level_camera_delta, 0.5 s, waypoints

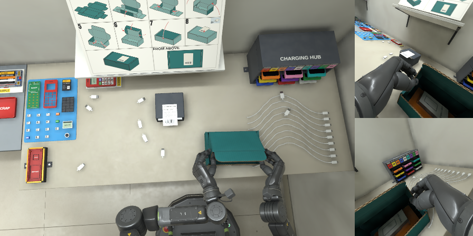R 327 1050 94, -41 53 74, 81 -16 56, 1, tips 13 40 123, 21 59 127, 3 53 126, -11 48 120, -28 50 110. L 129 1051 91, 38 53 76, 83 16 -53, 1, tips 14 -41 124, 20 -58 126, 4 -54 125, -12 -49 120, -28 -51 109. Base. Camera 1984, 0 98 22, 100 0 0

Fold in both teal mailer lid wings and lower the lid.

R494519495503497500499t498520491i499478490m502492496r499499500l500500500 L504519493503503501499t497478490i500521491m500508496r500500500l500499500 B500500500
